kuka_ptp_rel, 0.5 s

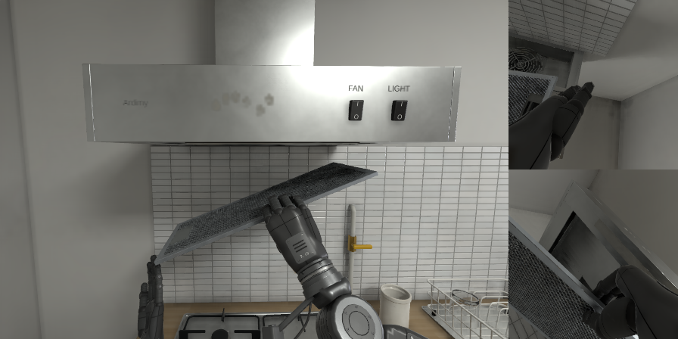R joints 73 35 -63 115 -44 -43 64, 541 -39 681, 98 13 17, -21 47 86, 0, tips 16 40 124, 21 54 125, 4 53 125, -12 51 121, -26 52 108. L joints 60 29 -81 71 -80 -105 8, 551 303 481, -19 74 64, -79 28 -55, 29, tips 56 -104 74, 27 -143 97, 4 -153 102, -18 -145 97, -40 -123 85. Torso joints 372. Base. Head 0 5. Camera 87 0 809, 100 0 -9, 0 -100 0

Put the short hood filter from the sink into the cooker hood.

R: PTP_REL {A1 0.06, A2 -0.03, A3 -0.03, A4 0.04, A5 0.09, A6 -0.07, A7 -0.08}
L: PTP_REL {A1 -1.44, A2 -3.65, A3 1.04, A4 -0.74, A5 -14.43, A6 4.19, A7 -15.49}
L: GRIP(29.4)
